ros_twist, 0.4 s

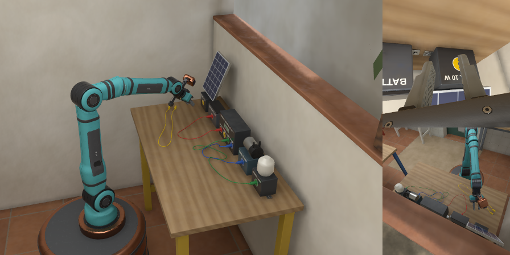R 712 260 101, 58 28 -76, -44 90 -1, 31. Camera -124 -1748 1248, 33 79 -52, 92 -39 0

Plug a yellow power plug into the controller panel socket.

twist: {linear: {x: -0.067, y: 0.117, z: -0.039}, angular: {x: 0.05, y: -0.07, z: 0.67}}
gripper: {position: 0.031}
